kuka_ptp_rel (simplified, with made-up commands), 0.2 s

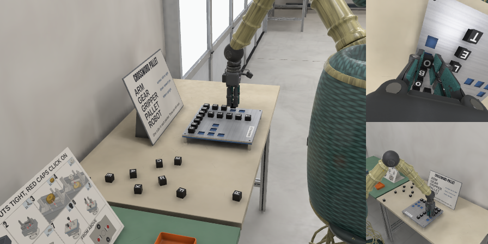R joints 143 18 -13 109 -11 -32 153, 670 -448 88, 0 1 -100, -26 96 1, 24. Torso joints 633. Base. Camera -72 1139 833, 49 -76 -43, -85 -52 -4

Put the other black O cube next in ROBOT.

PTP_REL {A1 -0.80, A2 -0.41, A3 -0.63, A4 -0.18, A5 2.76, A6 0.56, A7 -2.05}
GRIP(0.0)
